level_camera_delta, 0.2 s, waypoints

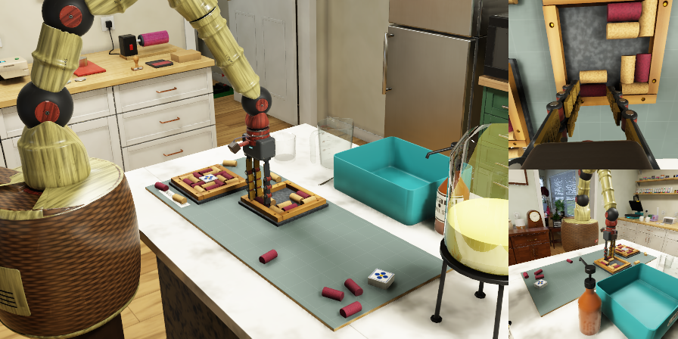R -17 777 1603, 0 100 0, 59 0 -81, 44. Base. Camera 832, -2 40 92, 100 5 0

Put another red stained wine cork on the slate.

R500502500500500500512 B500500500
